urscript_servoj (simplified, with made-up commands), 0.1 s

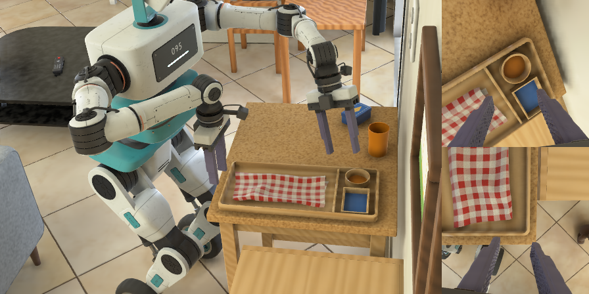R joints 105 50 -98 119 -80 88 -122, 386 -195 110, 0 0 -100, 19 -98 0, 48. L joints 89 15 -82 66 -100 74 -40, 642 30 119, 32 -22 -92, 95 3 32, 67. Torso joints 260. Base. Camera 1181 -1228 1125, -49 65 -58, 84 54 -10
right: servoj([1.8303, 0.8755, -1.7191, 2.0852, -1.4017, 1.5344, -2.1367])
right: rq_move(160)
left: servoj([1.5608, 0.2697, -1.4375, 1.1539, -1.7394, 1.2996, -0.6935])
left: rq_move(122)
set_torso([0.260])
set_base([0.000, 0.000, 0.0000])

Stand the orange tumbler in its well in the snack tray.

right: servoj([1.8482, 0.9086, -1.7080, 2.1229, -1.3832, 1.5529, -2.0961])
right: rq_move(142)
left: servoj([1.5733, 0.3081, -1.4325, 1.1573, -1.7451, 1.3441, -0.4452])
left: rq_move(112)
